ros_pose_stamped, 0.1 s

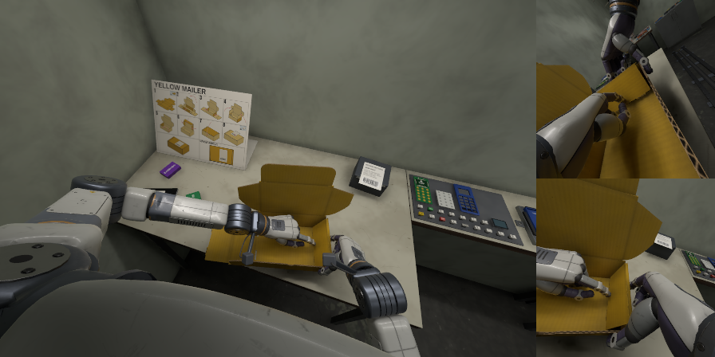R 366 -80 915, 5 37 -93, 99 -12 1, 64, tips 16 -8 123, 15 97 126, 6 44 75, -10 40 66, -21 39 60. L 387 22 867, 12 -32 -94, -32 88 -34, 0, tips 32 -78 95, 29 -110 121, 5 -40 64, -10 -38 58, -22 -38 54. Head 18 52. Camera 121 23 1533, 58 19 -79, 31 -95 0
right_pose: {position: {x: 0.3659, y: -0.0796, z: 0.9149}, orientation: {x: -0.734, y: -0.652, z: -0.146, w: 0.125}}
right_gripper: {position: 0.0637}
right_thumb: {thumb_x: 0.0158, thumb_y: -0.0082, thumb_z: 0.1227}
right_index: {index_x: 0.0153, index_y: 0.0974, index_z: 0.1261}
right_middle: {middle_x: 0.0061, middle_y: 0.0435, middle_z: 0.0746}
right_ring: {ring_x: -0.0101, ring_y: 0.0400, ring_z: 0.0658}
right_little: {little_x: -0.0214, little_y: 0.0394, little_z: 0.0596}
left_pose: {position: {x: 0.3870, y: 0.0223, z: 0.8675}, orientation: {x: -0.172, y: 0.969, z: -0.172, w: 0.030}}
left_gripper: {position: 0.0000}
left_thumb: {thumb_x: 0.0324, thumb_y: -0.0781, thumb_z: 0.0946}
left_index: {index_x: 0.0285, index_y: -0.1101, index_z: 0.1208}
left_middle: {middle_x: 0.0054, middle_y: -0.0400, middle_z: 0.0639}
left_ring: {ring_x: -0.0100, ring_y: -0.0380, ring_z: 0.0584}
left_little: {little_x: -0.0222, little_y: -0.0380, little_z: 0.0543}
head: {pan: 0.315, tilt: 0.909}

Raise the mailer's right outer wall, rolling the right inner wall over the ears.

right_pose: {position: {x: 0.3659, y: -0.0793, z: 0.9146}, orientation: {x: -0.733, y: -0.652, z: -0.145, w: 0.125}}
right_gripper: {position: 0.0630}
right_thumb: {thumb_x: 0.0168, thumb_y: -0.0082, thumb_z: 0.1226}
right_index: {index_x: 0.0163, index_y: 0.0964, index_z: 0.1261}
right_middle: {middle_x: 0.0061, middle_y: 0.0435, middle_z: 0.0747}
right_ring: {ring_x: -0.0098, ring_y: 0.0401, ring_z: 0.0654}
right_little: {little_x: -0.0211, little_y: 0.0386, little_z: 0.0589}
left_pose: {position: {x: 0.3877, y: 0.0204, z: 0.8655}, orientation: {x: -0.176, y: 0.969, z: -0.172, w: 0.031}}
left_index: {index_x: 0.0287, index_y: -0.1111, index_z: 0.1209}
left_ring: {ring_x: -0.0100, ring_y: -0.0380, ring_z: 0.0583}
left_little: {little_x: -0.0220, little_y: -0.0380, little_z: 0.0543}
